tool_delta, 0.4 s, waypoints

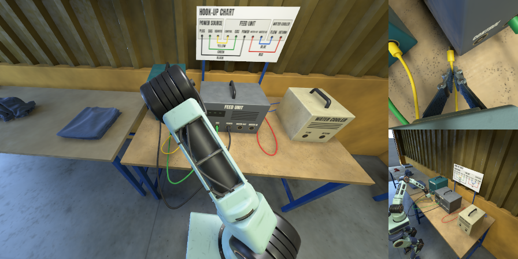R -16 640 588, 14 93 35, 93 0 -37, 5. Base. Camera 663, 0 72 69, 100 0 0

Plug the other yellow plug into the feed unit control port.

R470493482511500471495 B500500500
